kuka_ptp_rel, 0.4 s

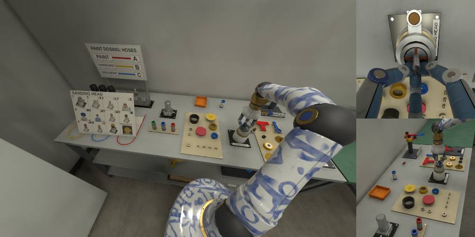R joints 43 35 36 87 -23 66 -150, 538 -168 1002, -1 -3 -100, -85 53 -1, 2, tips 0 -9 147, 9 5 146, -7 4 146. Torso joints 539. Base. Head 9 47. Camera 19 163 1563, 67 10 -73, 15 -99 0

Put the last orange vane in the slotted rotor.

PTP_REL {A1 0.00, A2 -0.01, A3 0.00, A4 0.05, A5 0.00, A6 -0.03, A7 0.02}
GRIP(13.6)
SET_thumb({thumb_x 0.0, thumb_y -6.1, thumb_z 0.3})
SET_index({index_x 4.6, index_y 2.7, index_z 0.4})
SET_middle({middle_x -5.5, middle_y 3.4, middle_z 0.0})
